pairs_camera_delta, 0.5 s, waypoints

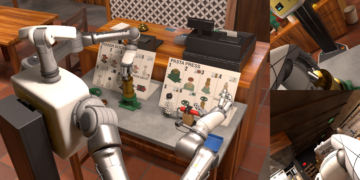R 288 34 1212, 9 -58 81, 87 -35 -35, 104, tips 9 -10 133, 25 112 135, 7 113 135, -11 113 131. L -45 -84 1838, 7 83 56, 33 -55 77, 36, tips 14 -24 134, 26 -76 135, 7 -76 135, -11 -46 60. Base. Camera 1174, -6 -82 -56

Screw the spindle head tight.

R: position x=+0 y=+0 z=+0 rotation rx=+0.0 ry=+0.0 rz=-0.1 index index_x=+0 index_y=+0 index_z=+0 ring ring_x=+0 ring_y=+0 ring_z=+0 | L: position x=-1 y=+0 z=+0 rotation rx=-2.4 ry=-35.6 rz=-23.5 grip=+13 thumb thumb_x=-1 thumb_y=+7 thumb_z=+0 index index_x=+0 index_y=-6 index_z=+0 middle middle_x=+0 middle_y=-6 middle_z=+0 ring ring_x=+0 ring_y=+1 ring_z=+6 | base forward=+0 left=+0 turn_left=+0.0
